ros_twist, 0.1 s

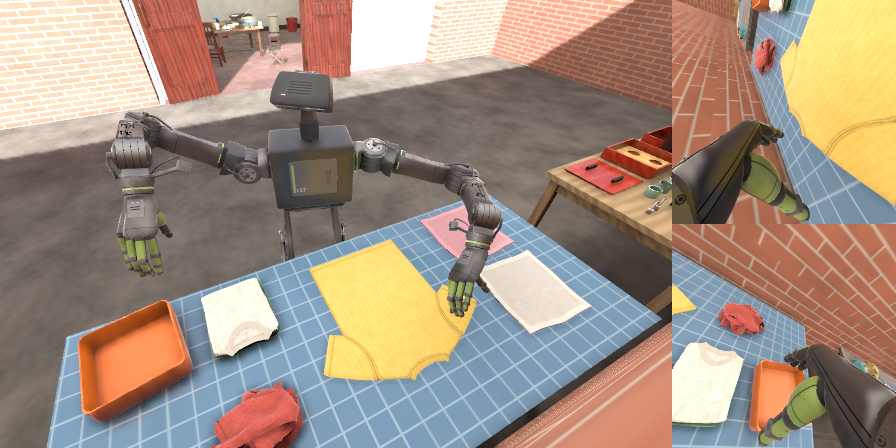R 442 -390 1074, 0 0 -100, 100 0 0, 96, tips 15 -12 123, 21 106 124, 4 106 125, -13 107 122, -28 104 102. L 585 359 910, 52 27 -81, -36 93 8, 96, tips 15 12 123, 21 -106 124, 4 -106 125, -13 -107 122, -28 -104 102. Base. Camera 984 -68 1607, -73 12 -68, 16 99 0

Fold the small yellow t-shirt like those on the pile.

right_twist: {linear: {x: 0.000, y: 0.000, z: 0.000}, angular: {x: 0.00, y: 0.00, z: 0.00}}
right_gripper: {position: 0.096}
right_thumb: {thumb_x: 0.000, thumb_y: 0.000, thumb_z: 0.000}
right_index: {index_x: 0.000, index_y: 0.000, index_z: 0.000}
right_middle: {middle_x: 0.000, middle_y: 0.000, middle_z: 0.000}
right_ring: {ring_x: 0.000, ring_y: 0.000, ring_z: 0.000}
right_little: {little_x: 0.000, little_y: 0.000, little_z: 0.000}
left_twist: {linear: {x: -0.153, y: 0.078, z: -0.034}, angular: {x: -0.53, y: 0.81, z: 0.37}}
left_gripper: {position: 0.096}
left_thumb: {thumb_x: 0.000, thumb_y: 0.000, thumb_z: 0.000}
left_index: {index_x: 0.000, index_y: 0.000, index_z: 0.000}
left_middle: {middle_x: 0.000, middle_y: 0.000, middle_z: 0.000}
left_ring: {ring_x: 0.000, ring_y: 0.000, ring_z: 0.000}
left_little: {little_x: 0.000, little_y: 0.000, little_z: 0.000}
cmd_vel: {linear: {x: 0.000, y: 0.000}, angular: {z: 0.00}}
